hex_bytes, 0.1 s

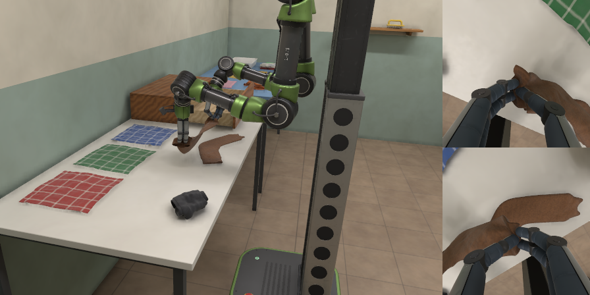R -20 502 1627, 0 100 -1, 73 1 68, 0, tips 0 -4 140, 12 8 144, -12 8 144. L -135 501 1342, -1 100 0, -18 0 98, 0, tips 0 7 146, 12 -4 146, -12 -6 147. Base. Camera 642, 1 37 93, 100 -3 0

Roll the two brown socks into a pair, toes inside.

85F8BA800800800800FFF8008008008008008008008008007908B280B800800800FFF800800800800800800800800800800800800
